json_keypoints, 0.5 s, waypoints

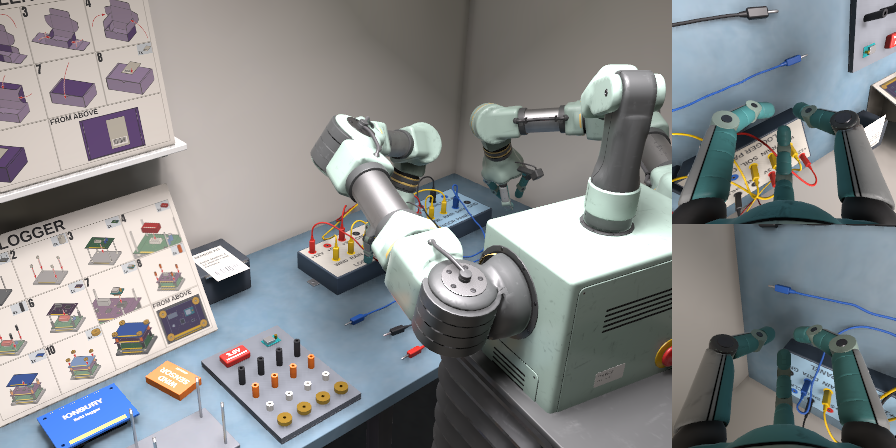R 622 -341 109, 14 -43 -89, 19 90 -40, 25, tips 0 -20 147, 18 11 146, -17 10 146. L 533 61 108, -5 39 -92, -44 82 37, 25, tips 0 21 147, 18 -11 147, -18 -10 146. Base. Camera -603 701 910, 78 -38 -49, -44 -90 0
{"right": {"points": [605.5, -288.9, 216.0, 618.2, -360.7, 118.0, 626.8, -320.4, 100.0], "thumb": [0.0, -20.4, 146.9], "index": [18.0, 10.8, 146.3], "middle": [-17.5, 10.0, 146.5]}, "left": {"points": [539.7, 14.2, 217.9, 523.4, 79.8, 116.1, 543.4, 42.7, 99.1], "thumb": [0.0, 20.6, 146.8], "index": [18.3, -10.7, 146.8], "middle": [-17.7, -10.3, 146.3]}, "base": [0.0, 0.0, 0.000]}

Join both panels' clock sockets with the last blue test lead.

{"right": {"points": [574.9, -289.3, 143.4, 596.7, -383.8, 69.1, 589.1, -350.5, 38.6], "thumb": [0.0, -20.2, 146.5], "index": [19.4, 11.1, 146.6], "middle": [-17.9, 10.9, 146.5]}, "left": {"points": [509.3, 8.8, 141.1, 490.1, 103.5, 66.4, 497.1, 70.3, 36.3], "thumb": [0.0, 21.0, 146.4], "index": [18.2, -10.7, 146.8], "middle": [-18.1, -10.3, 146.3]}, "base": [0.1, -0.3, 0.000]}
